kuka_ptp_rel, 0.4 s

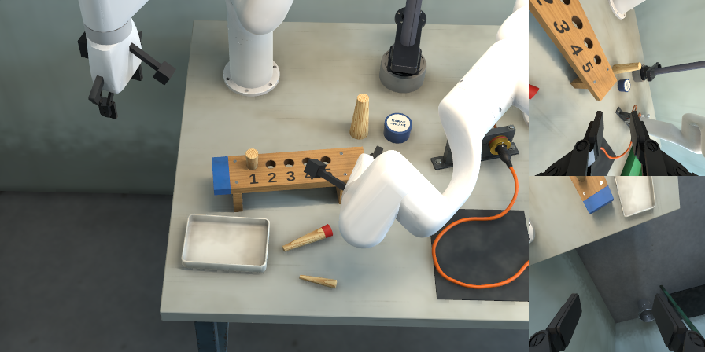R joints -62 -21 33 122 12 76 -113, 420 -484 301, 0 0 -100, 98 -18 0, 89. L joints 27 54 8 54 26 116 -66, 423 -44 176, -82 -4 -58, -57 24 79, 36. Camera 1402 -33 1436, -59 -12 -80, -19 98 -1

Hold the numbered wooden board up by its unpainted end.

L: PTP_REL {A1 -3.91, A2 9.92, A3 2.19, A4 -6.51, A5 7.99, A6 7.14, A7 10.12}
